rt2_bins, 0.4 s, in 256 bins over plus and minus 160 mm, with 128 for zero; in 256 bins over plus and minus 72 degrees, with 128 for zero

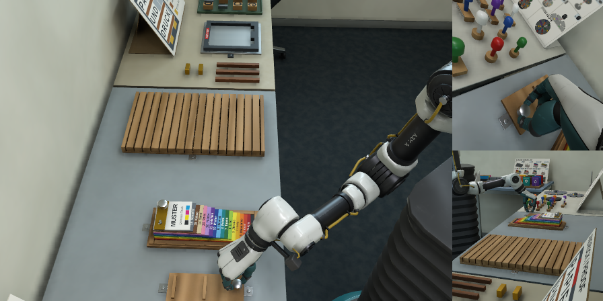R 427 -317 839, 0 0 -100, 98 -17 0, 9, tips 15 29 124, 16 63 126, 7 44 65, -10 41 58, -21 40 52. Base. Camera 747 57 1853, -41 -54 -74, -79 61 0

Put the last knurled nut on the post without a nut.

0 142 72 176 128 128 128 255 128 128 128 128 128 128 128 129 128 128 129 127 128 128 128 128 128 128
